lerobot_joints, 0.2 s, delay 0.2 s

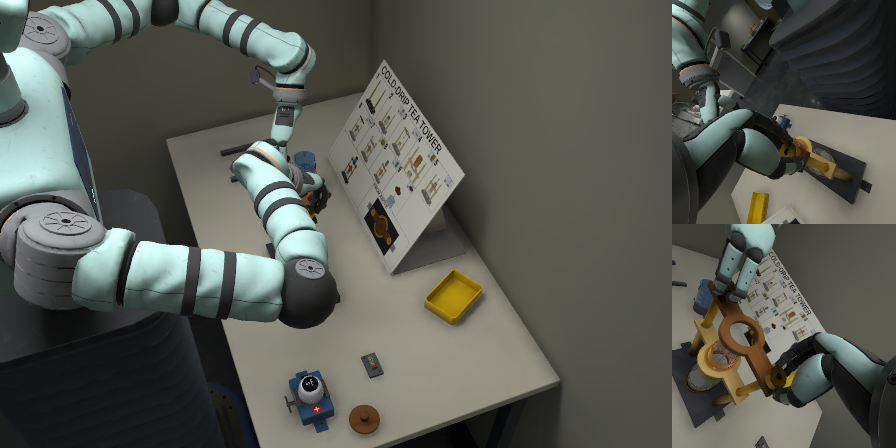R joints 68 36 -79 114 61 -88 104, 419 -4 1052, 0 0 -100, 94 35 0, 21, tips 3 23 103, 18 58 105, 3 54 104. L joints 63 54 -70 90 139 -82 -54, 417 148 1051, -1 1 -100, 45 89 1, 23, tips 18 -23 104, 19 -57 105, 3 -59 106. Torso joints 412. Base. Camera 171 -863 2012, 22 63 -75, 94 -35 -1
{"right_j1.pos": 68.5, "right_j2.pos": 35.9, "right_j3.pos": -78.9, "right_j4.pos": 113.5, "right_j5.pos": 60.9, "right_j6.pos": -87.8, "right_j7.pos": 103.7, "right_grip.pos": 26, "right_thumb_x.pos": 2.7, "right_thumb_y.pos": 22.6, "right_thumb_z.pos": 103.0, "right_index_x.pos": 18.3, "right_index_y.pos": 57.9, "right_index_z.pos": 105.4, "right_middle_x.pos": 3.1, "right_middle_y.pos": 54.2, "right_middle_z.pos": 104.4, "left_j1.pos": 62.7, "left_j2.pos": 53.7, "left_j3.pos": -69.7, "left_j4.pos": 90.5, "left_j5.pos": 139.1, "left_j6.pos": -81.8, "left_j7.pos": -54.2, "left_grip.pos": 28, "left_thumb_x.pos": 18.0, "left_thumb_y.pos": -22.9, "left_thumb_z.pos": 104.2, "left_index_x.pos": 18.8, "left_index_y.pos": -57.5, "left_index_z.pos": 105.5, "left_middle_x.pos": 3.0, "left_middle_y.pos": -58.8, "left_middle_z.pos": 105.7, "t1.pos": 412.3, "forward.pos": 0.0, "left.pos": 0.0, "turn_left.pos": 0.0}

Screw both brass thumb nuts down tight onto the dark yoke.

{"right_j1.pos": 70.5, "right_j2.pos": 42.6, "right_j3.pos": -80.4, "right_j4.pos": 109.6, "right_j5.pos": 68.3, "right_j6.pos": -56.8, "right_j7.pos": 54.3, "right_grip.pos": 45, "right_thumb_x.pos": 14.6, "right_thumb_y.pos": 13.8, "right_thumb_z.pos": 104.2, "right_index_x.pos": 18.3, "right_index_y.pos": 61.9, "right_index_z.pos": 105.4, "right_middle_x.pos": 4.1, "right_middle_y.pos": 63.4, "right_middle_z.pos": 104.6, "left_j1.pos": 63.2, "left_j2.pos": 65.7, "left_j3.pos": -77.3, "left_j4.pos": 111.4, "left_j5.pos": 97.6, "left_j6.pos": -44.7, "left_j7.pos": -0.1, "left_grip.pos": 41, "left_thumb_x.pos": 13.8, "left_thumb_y.pos": -16.8, "left_thumb_z.pos": 104.2, "left_index_x.pos": 16.9, "left_index_y.pos": -64.1, "left_index_z.pos": 104.6, "left_middle_x.pos": 3.0, "left_middle_y.pos": -63.0, "left_middle_z.pos": 104.8, "t1.pos": 411.7, "forward.pos": -0.1, "left.pos": 0.0, "turn_left.pos": 0.0}
